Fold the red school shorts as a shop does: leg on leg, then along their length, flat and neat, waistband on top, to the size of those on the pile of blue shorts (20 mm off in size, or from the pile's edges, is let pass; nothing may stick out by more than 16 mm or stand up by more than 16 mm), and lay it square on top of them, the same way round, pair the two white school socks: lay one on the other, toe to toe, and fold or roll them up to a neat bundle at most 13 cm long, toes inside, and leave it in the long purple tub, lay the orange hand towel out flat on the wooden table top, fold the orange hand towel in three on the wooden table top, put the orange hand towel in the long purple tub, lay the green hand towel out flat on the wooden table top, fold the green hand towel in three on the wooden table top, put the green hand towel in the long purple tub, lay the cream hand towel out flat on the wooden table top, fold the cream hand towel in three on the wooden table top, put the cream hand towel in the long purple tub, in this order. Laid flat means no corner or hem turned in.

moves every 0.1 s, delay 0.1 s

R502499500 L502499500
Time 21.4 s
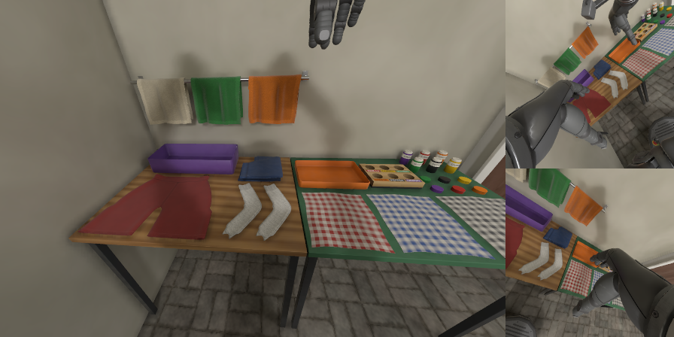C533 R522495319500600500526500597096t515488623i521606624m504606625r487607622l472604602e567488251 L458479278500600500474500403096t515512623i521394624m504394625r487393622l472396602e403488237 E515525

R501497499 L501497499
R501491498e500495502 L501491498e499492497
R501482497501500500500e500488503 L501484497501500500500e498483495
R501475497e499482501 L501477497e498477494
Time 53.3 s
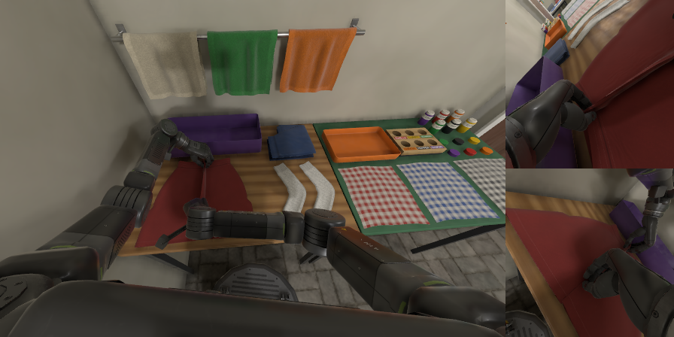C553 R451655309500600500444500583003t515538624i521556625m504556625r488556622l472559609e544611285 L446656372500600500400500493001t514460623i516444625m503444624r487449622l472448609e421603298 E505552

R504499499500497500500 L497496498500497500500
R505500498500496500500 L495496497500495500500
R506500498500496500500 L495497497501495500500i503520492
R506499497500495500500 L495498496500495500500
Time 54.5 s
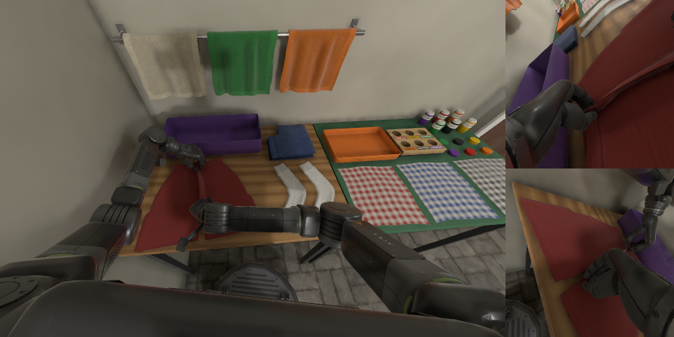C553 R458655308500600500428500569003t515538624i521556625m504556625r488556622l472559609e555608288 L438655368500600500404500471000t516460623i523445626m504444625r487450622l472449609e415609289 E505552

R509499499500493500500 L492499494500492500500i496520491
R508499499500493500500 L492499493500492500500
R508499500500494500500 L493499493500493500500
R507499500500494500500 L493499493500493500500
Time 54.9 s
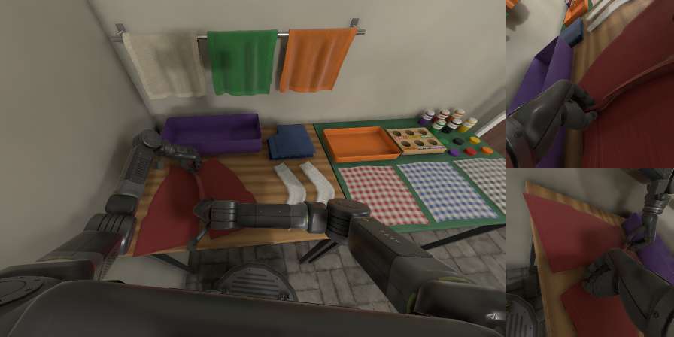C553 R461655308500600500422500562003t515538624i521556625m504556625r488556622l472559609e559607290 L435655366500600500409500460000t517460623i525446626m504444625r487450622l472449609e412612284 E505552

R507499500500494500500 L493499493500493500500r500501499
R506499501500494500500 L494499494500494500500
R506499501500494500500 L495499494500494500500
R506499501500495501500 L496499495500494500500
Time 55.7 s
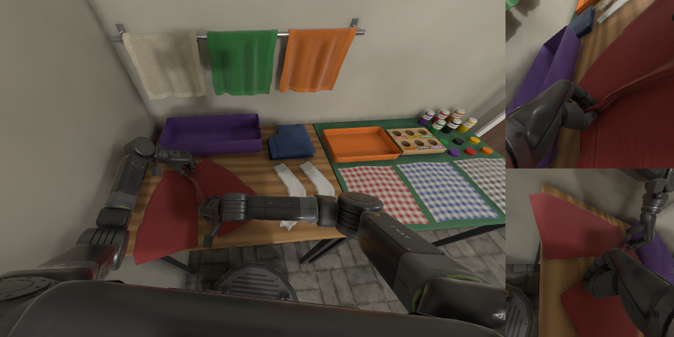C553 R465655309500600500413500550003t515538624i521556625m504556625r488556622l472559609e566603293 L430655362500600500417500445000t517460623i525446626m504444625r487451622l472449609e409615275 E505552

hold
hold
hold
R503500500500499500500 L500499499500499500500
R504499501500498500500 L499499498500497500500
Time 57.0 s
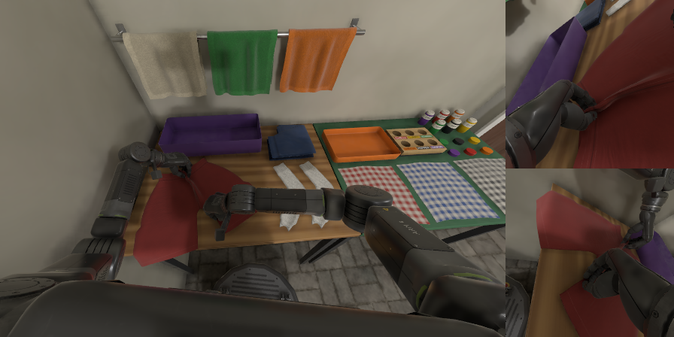C553 R469655312500600500408500538003t515538624i521556625m504556625r488556622l472559609e570599295 L427655359500600500425500434000t516460623i525446626m504444625r487451622l472449609e408617270 E505552

R507499505500495500500 L498499496500494500500m500511495
R507499505500495500500 L498499496500494500500
R507499506500494500500e504489506 L497499495500494500500
R508500506500494500500e505488506 L498499495500493500500
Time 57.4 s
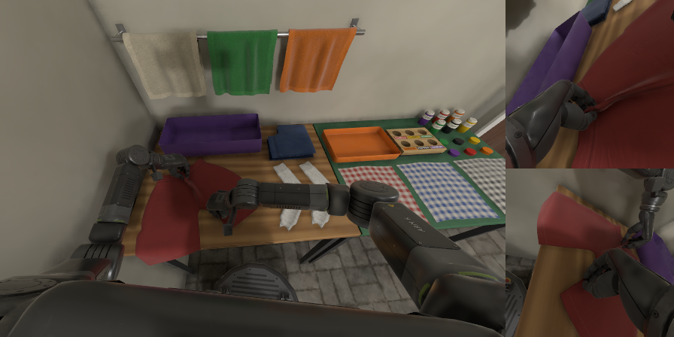C553 R471655314500600500405500532003t515538624i521556625m504556625r488556622l472559609e571597297 L426655358501600500430500428000t516460623i525446626m503444625r487451621l472449609e407618267 E505552

R508499507500494500500 L498499496500493501500t503468484
R508499507500494500500 L499499496500493501500
R508499508500494500500 L498499496500493500500l500501500
R508499509500493500500 L499499495500493500500m502511495r500501500
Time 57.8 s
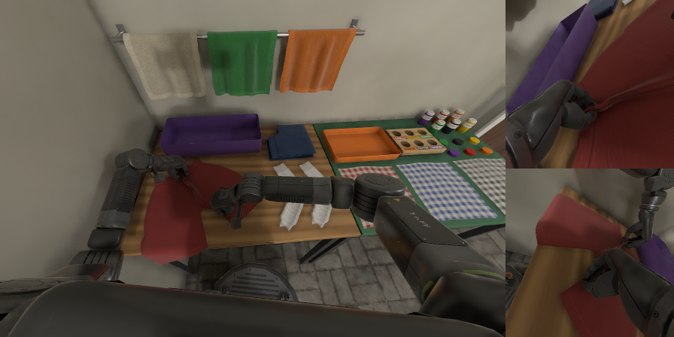C553 R475656318500600500403500523003t515538624i521556625m504556625r488556622l472559609e574592299 L425655356500600500439500421000t516460623i525446626m503444625r487451621l472449609e408620263 E505552

R509499510500493500500i500499501 L498499495500493500500
R508499509500494500500 L499499496500492500500
R508499510500494500500 L499500496500492500500
R508499510500493501500 L499499496500492500500
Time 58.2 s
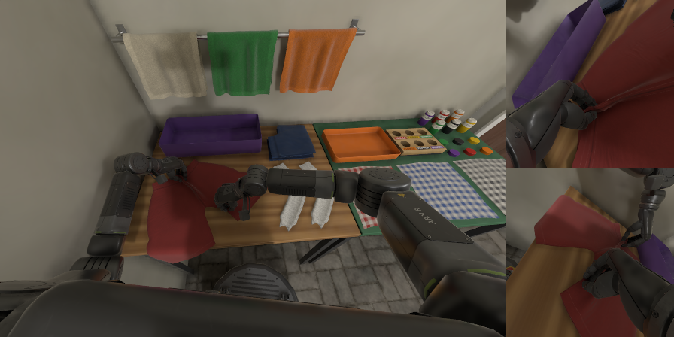C553 R478656322500600500401500513003t515538624i521556626m504556625r488556622l472559609e575589301 L424655355500600500448500415000t516459623i526446626m504444626r487451622l472450609e409621260 E505552

R508500511500493500500 L499499495500493500500
R508499510501493500500i501500499e500494504 L500499495500493500500
R507499510501493500500e499494503 L501499494500492500500
R508499510500494500500e499497502 L500499494500492501500
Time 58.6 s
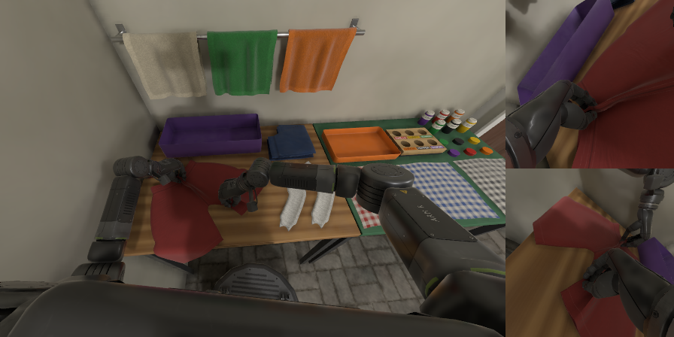C553 R481655326500600500400500503003t515538624i522556625m504556625r488556622l472559609e575586302 L423655353501600500457500410000t516459623i526446626m504444626r487451622l472450609e410623257 E505552

R507499510500493500500e498499501 L500499494500492501500
R506499509500493500500 L501499494500493500500
R506499509500493500500i499500500 L501499493500493500500
R506499509500494500500 L500499493500492500500
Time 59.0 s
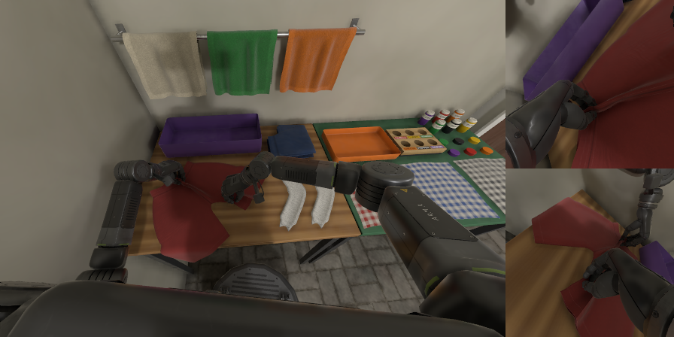C553 R483655330500600500400500495003t515538624i522556625m504556625r488556622l472559609e574586302 L423655351500600500466500406000t516459623i526446626m504444626r487451622l472450609e412624254 E505552

R505499509500494500500 L501499493500492500500
R505499508500494500500 L501499493500493500500
R505500507500493500500 L501499492500493500500
R504499507500494500500 L501499492500493500500
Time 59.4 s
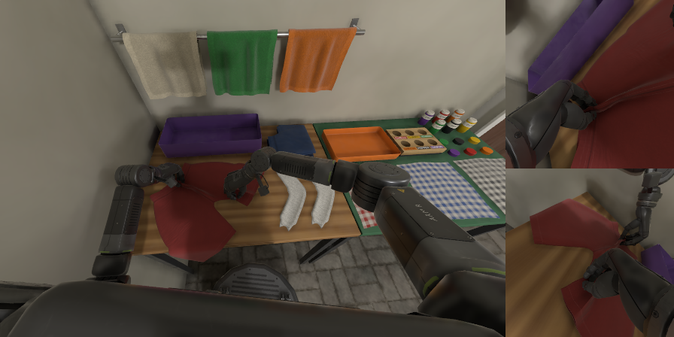C553 R485655334500600500401500486003t515538624i521556625m504556625r488556622l472559609e573586302 L423655348500600500477500403000t516459623i526446626m504444626r487451622l472450609e414626251 E505552

R504499506500494500500 L502500491500493500500
R503499505500494501500i500499500 L502499491500494500500
R503499504500494501500 L501499491500494500500e510504492
R503499504500495500500 L501500490499494500500
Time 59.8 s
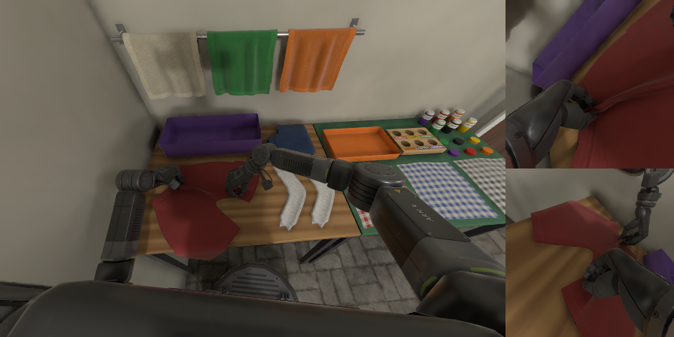C553 R486655337499600500403499476003t515538624i521556625m504556625r488556622l472559609e570587303 L423655344500600501487501401000t515459623i526446626m504444626r487451622l472450609e418628246 E505552

R503499504500495499500 L502499490499494500500
R502499503501495500500 L502499490500494501500
R502499502501495500500 L501499490500494501500
R502499501500496500500 L501499490500495500500
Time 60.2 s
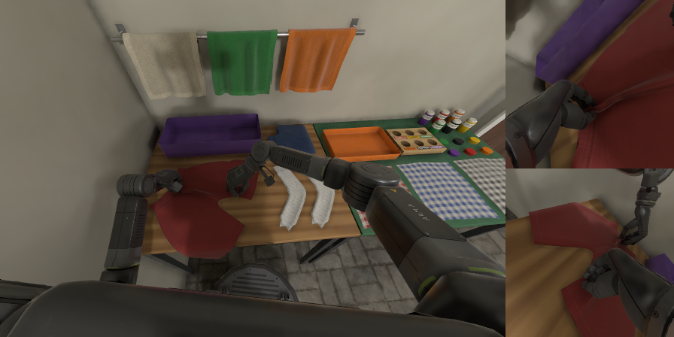C553 R487655338500600500405500469003t515538624i521556625m504556625r488556622l472559609e568587303 L424655341500600500495500400000t515459623i526446626m504444626r487451622l472450609e420629243 E505552

R501499502500496500500 L502499490500495500500
R501499501500496500500 L501500490500495500500
R501499500500496500500 L501499491500496500500
R501499500500496500500 L501500491500496500500
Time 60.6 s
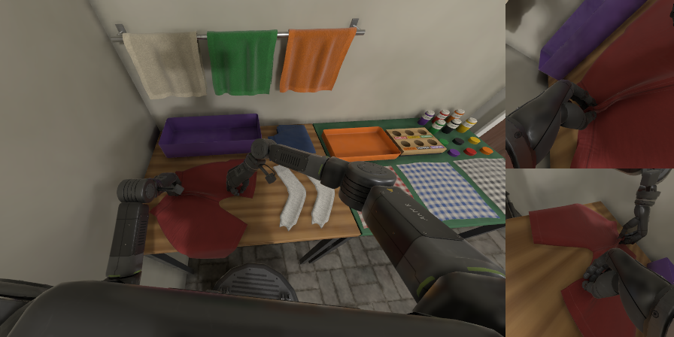C553 R487655339500600500407500464003t515538624i521556625m504556625r488556622l472559609e566587303 L424655337500600500502500400000t515459623i526446626m504444626r487451622l472450609e423630239 E505552

R501499500500497500500 L502499492500496500500
R501499500500497500500 L502499493500497500500
L501499495
hold
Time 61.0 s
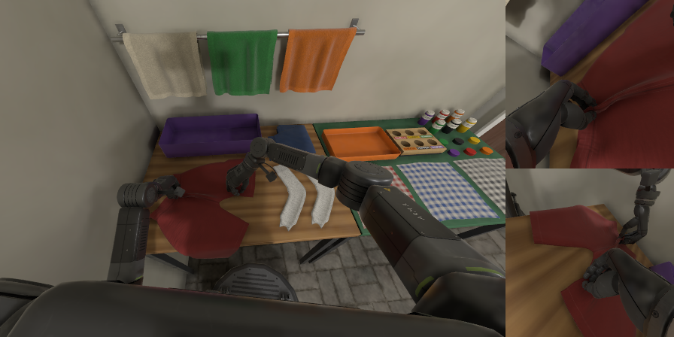C553 R487655339500600500409500460003t515538624i521556625m504556625r488556622l472559609e564587304 L424655334500600500506500400000t515459623i526446626m504444626r487451622l472450609e425630236 E505552

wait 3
Ri500501500
L501500500
hold
hold
Ri500499500
hold
hold
R501497500500501500500
R501493499500502500500
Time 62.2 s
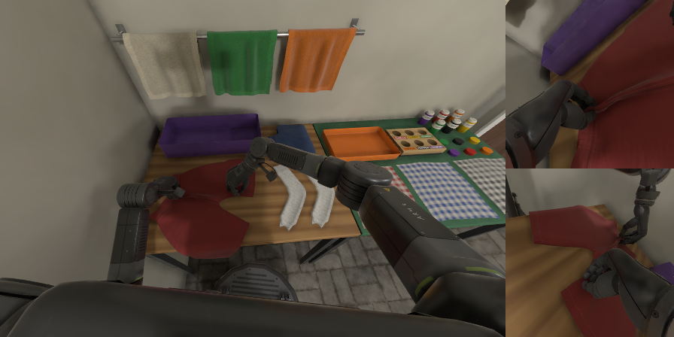C553 R487655339500600500409500460003t515538624i521556625m504556625r488556622l472559609e564587304 L424655334500600500506500400000t515459623i526446626m504444626r487452622l472450609e425630236 E505552

R501491499501503500500
R501490498500504500500e509493502
R501490498500504500500
R501489498500505500500
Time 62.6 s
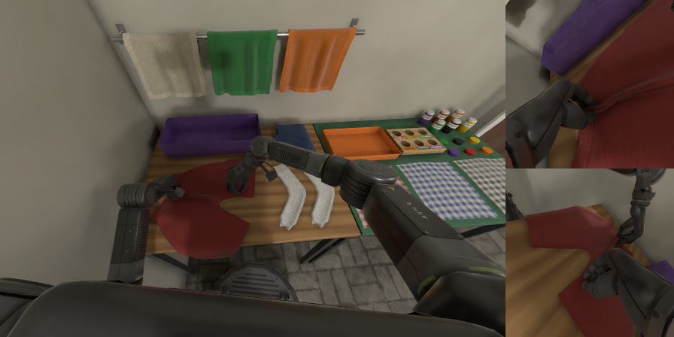C553 R487652338500600500407500464003t515538624i521556625m504556625r488556622l472559609e567584304 L424655334500600500506500400000t515459623i526446626m504444626r487452622l472450609e425630236 E505552

R501489497500506500500
R501491496500507501500
R501493495500508500500
R501495495500509500500
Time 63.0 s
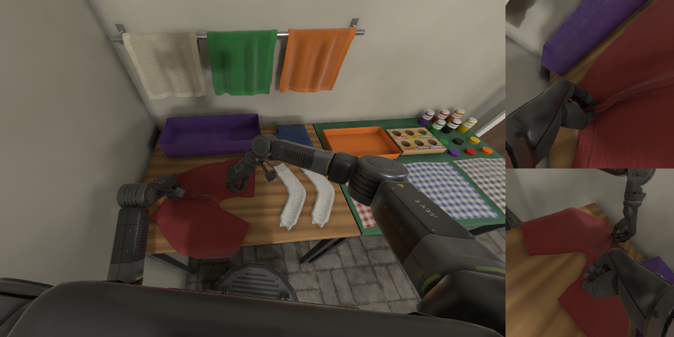C553 R487648337500600500404500472003t515538624i521556625m504556625r488556622l472559609e572583304 L424655334500600500506500400000t515459623i526446626m504444626r487452622l472450609e425630236 E505552

R500496493500511500500
R500498490500514500500
R499498488500516500500
R500498486500518500500e515492499
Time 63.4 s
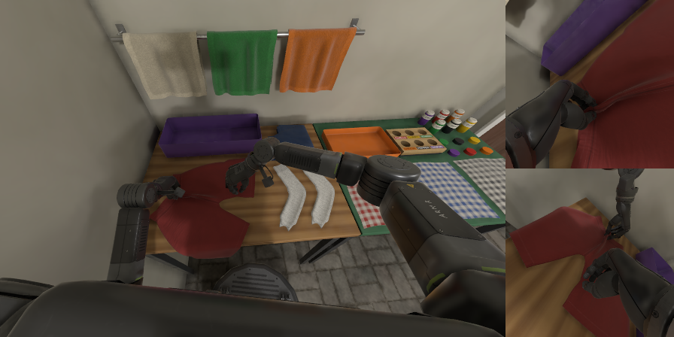C553 R487647334501600500401501490003t515538624i521556625m504556625r488556622l472559609e577582303 L424655334500600500506500400000t515459623i526446626m504444626r487452622l472450609e425630236 E505552

R500498484500518500500e514491499
R499499483500519501500e512493499
R499499483500519501500e510499497
R499499482499519500500
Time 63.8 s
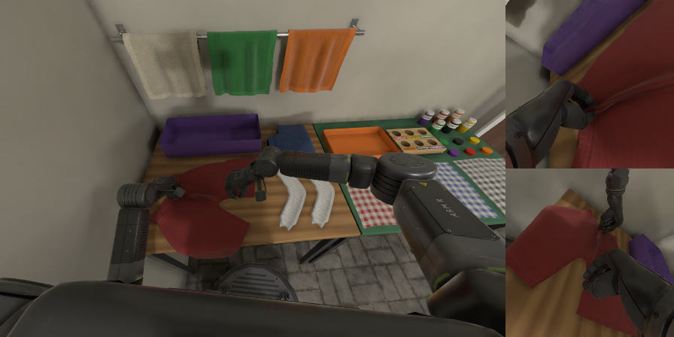C553 R486647329500600501401500512003t515538624i521556625m504556625r488556622l472559609e581579303 L424655334500600500506500400000t515459623i526446626m504444626r487452622l472450609e425630236 E505552

R499498482499520500500
R498499482500520500500
R498499482500520500500
R499499482500519500500
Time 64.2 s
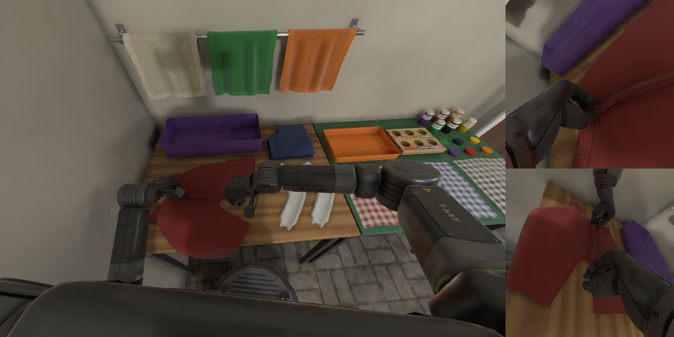C553 R485647321500600500408500539003t515538624i521556625m504556625r488556622l472559609e584584300 L424655334500600500506500400000t515459623i526446626m504444626r487452622l472450609e425630236 E505552

R499499483500519500500
R499499482500519500500
R499499482500520500500
R499500481500519500500e489519491
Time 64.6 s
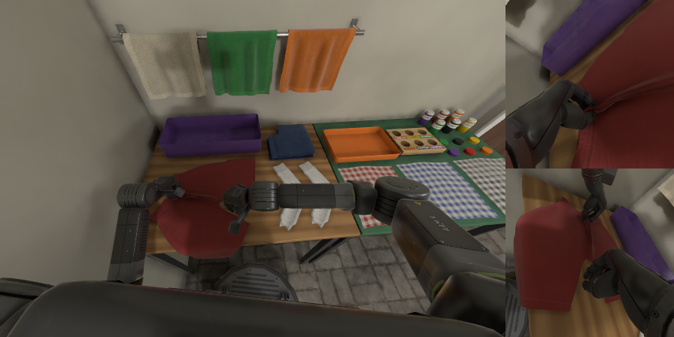C553 R485646314500600500422500562003t515538624i521556625m504556625r488556622l472559609e583593296 L424655334500600500506500400000t515459623i526446626m504444626r487452622l472450609e425630236 E505552

R498500481500519500500e486518492
R498499481500519500500e484518492
R499499480500519500500
R500500481500518499500
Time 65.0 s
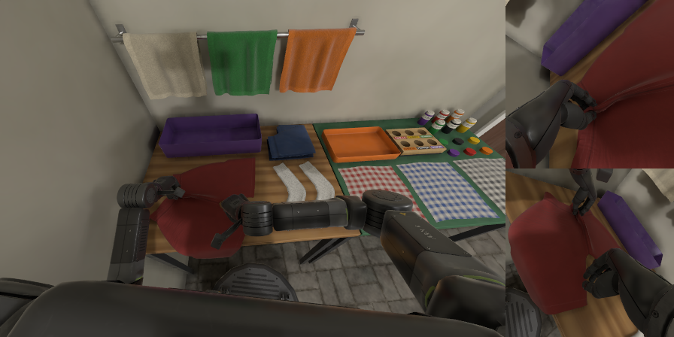C553 R484646306499600500445499584003t515538624i521556625m504556625r488556622l472559609e576603291 L424655334500600500506500400000t515459623i526446626m504444626r487452622l472450609e425630236 E505552

R499501482500516500500
R499502484500514500500
R500505484500513500500
R500507486500511499500
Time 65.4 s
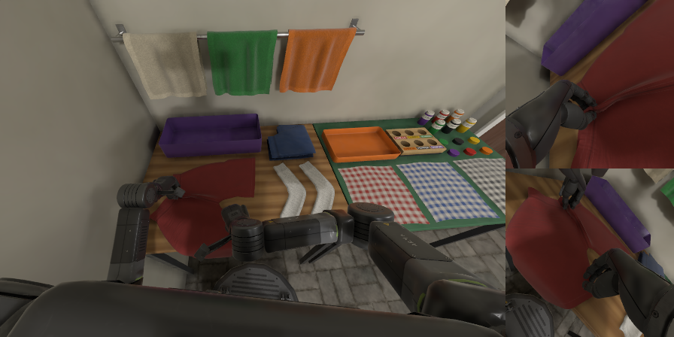C553 R483647299499600500463499593003t515538624i521556625m504556625r488556622l472559609e571608287 L424655334500600500506500400000t515459623i526446626m504444626r487452622l472450609e425630236 E505552

R500509489500508500500
R500509493500505500500
R501509496500503500500
R501508499
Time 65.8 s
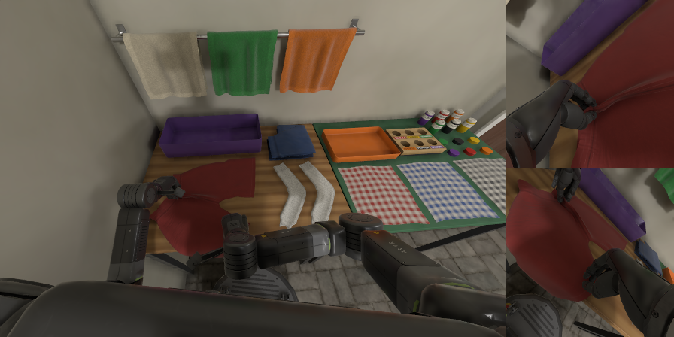C553 R483650294500600501475499597003t515538624i521556625m504556625r488556622l472559609e567613283 L424655334500600501506501400000t515459623i526446626m504444626r487452622l472450609e425630236 E505552

R501507500e501499501
R501506501
R501505501
R501505500
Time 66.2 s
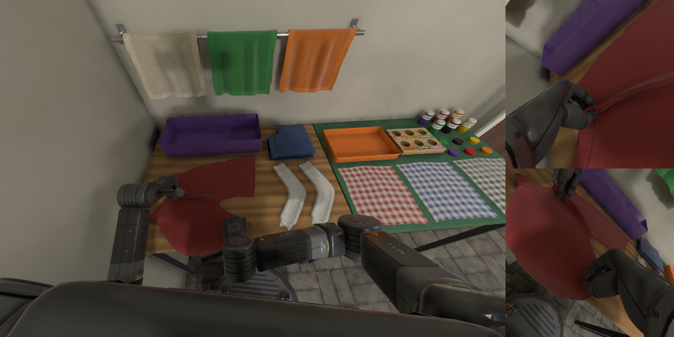C553 R483654294500600501476499597003t515538624i521556625m504556625r488556622l472559609e567613283 L424655334500600501506500400000t515459623i526446626m504444626r487452622l472450609e425630236 E505552

R501505500
R501504500
hold
hold
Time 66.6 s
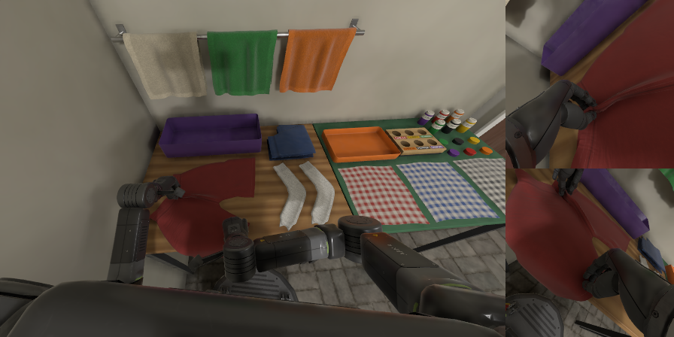C553 R483655294500600501476499597003t515538624i521556625m504556625r488556622l472559609e568614282 L424655334500600501506500400000t515459623i526446626m504444626r487452622l472450609e425630236 E505552

hold
R503500503499499500500
R505500506500498500500
R507500509500498500500
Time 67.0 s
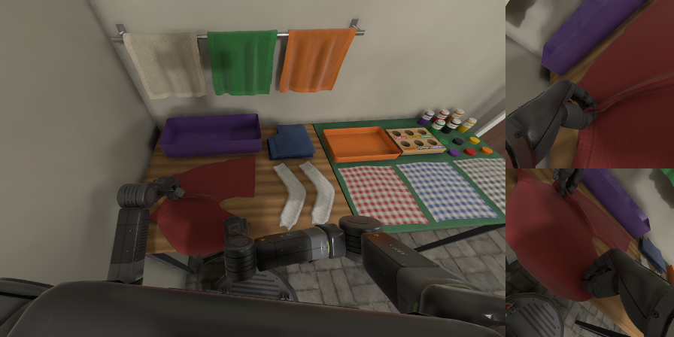C553 R483656295500600500475500597002t515538624i521555625m504556625r488556622l472559609e568614282 L424655334500600501506501400000t515459623i526446626m504444626r487452622l472450609e425630236 E505552

R507500510500497500500t500499500i500501500
R508500512500496500500
R508500513500496500500
R508500514500496500500
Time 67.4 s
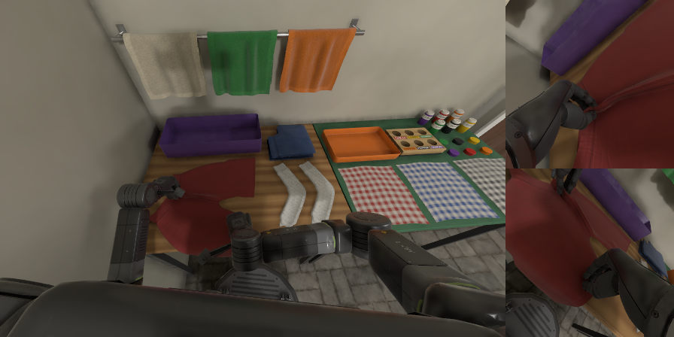C553 R486656299500600500470500596003t515537625i521556625m504556625r488556622l472559609e572612284 L424655334500600501506501400000t515459623i526446626m504444626r487452622l472450609e425630236 E505552

R508500515500496500500
R509500516500495500500
R509500517500495500500t499501499e513488507
R508500517500495501500e513487507
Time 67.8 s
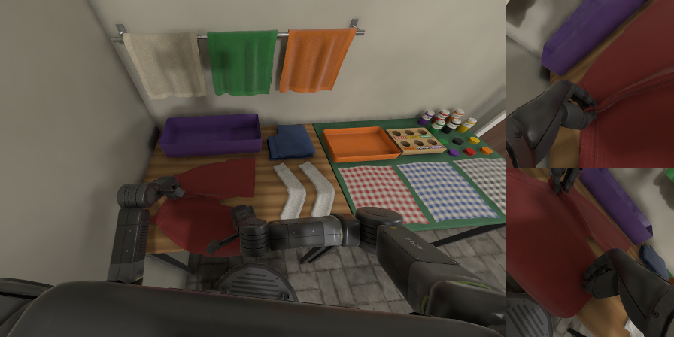C553 R489656305500600500464500593004t515537625i521556625m504556625r488556622l472559609e577608285 L424655334500600500506500400000t515459623i526446626m504444626r487452622l472450609e425630236 E505552

R508500518500495501500t499501500
R507500518500494500500
R507500519500494500500t500502499i500499500r500496500l500495500
R506500519500495500500t501508498i500496499m500498500r500494500l500494500
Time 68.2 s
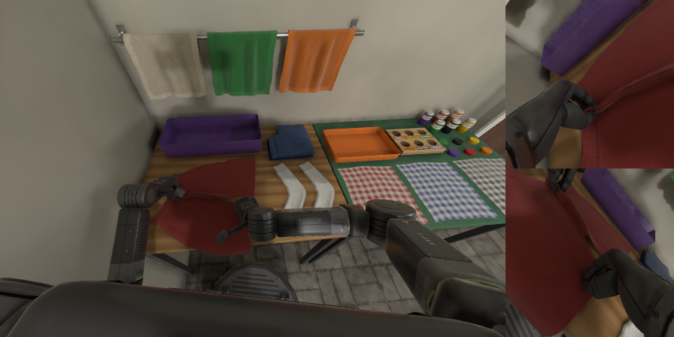C553 R492656312500600500457500590003t515538624i521556625m504556625r488556622l472559609e582604288 L424655334500600500506500400000t515459623i526446626m504444626r487452622l472450609e425630236 E505552

R506500519500495500500t501509497i500495498m500497499
R505500517500495500500i500497499l501497500
R505499517500496500500t500502499
R503499515500496501500t501500500i500499500m500501501r500499500
